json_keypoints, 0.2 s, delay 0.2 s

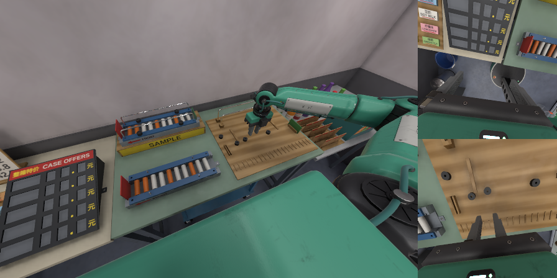R 478 -409 970, 0 0 -100, -1 -100 0, 26. L 352 412 1173, 0 0 -100, 0 -100 0, 110. Base. Head -22 50. Camera 125 -29 1476, 60 -24 -77, -37 -93 0
{"right": {"points": [477.2, -409.1, 1090.3, 477.9, -386.1, 970.3, 477.3, -431.9, 970.3]}, "left": {"points": [352.2, 412.6, 1293.3, 352.1, 347.4, 1173.4, 352.0, 477.4, 1173.2]}, "base": [0.0, 0.0, 0.000], "head": [-0.384, 0.871]}

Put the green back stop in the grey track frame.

{"right": {"points": [481.7, -511.4, 1082.3, 482.4, -488.5, 962.3, 481.9, -534.3, 962.3]}, "left": {"points": [352.3, 412.7, 1293.3, 352.1, 347.5, 1173.4, 352.0, 477.5, 1173.2]}, "base": [0.0, 0.1, 0.000], "head": [-0.383, 0.871]}
